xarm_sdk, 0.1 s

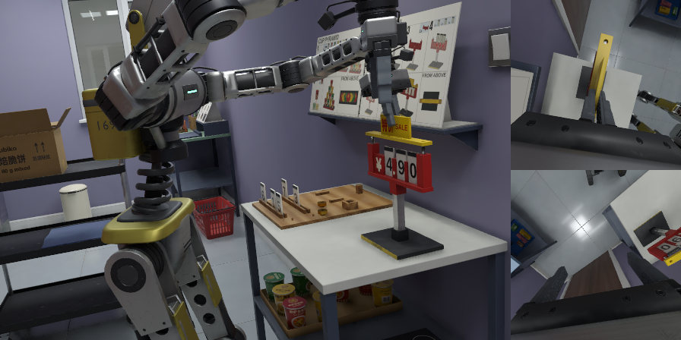R 516 -230 407, 0 0 -100, 0 100 0, 110. L 576 98 316, 14 -30 -94, -90 -44 0, 5. Base. Camera 433 -1058 465, -17 96 -20, 98 15 -11
right.set_servo_cartesian([515.8, -229.8, 407.4, 180.0, 0.0, 180.0])
right.set_gripper_position(850)
left.set_servo_cartesian([576.2, 98.5, 316.4, 179.7, -19.5, -63.9])
left.set_gripper_position(41)
base.move(0.0, 0.0, 0.0)

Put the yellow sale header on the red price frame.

right.set_servo_cartesian([515.9, -229.9, 407.3, 180.0, 0.0, 180.0])
left.set_servo_cartesian([576.1, 98.5, 305.4, 179.8, -19.5, -63.9])
left.set_gripper_position(0)
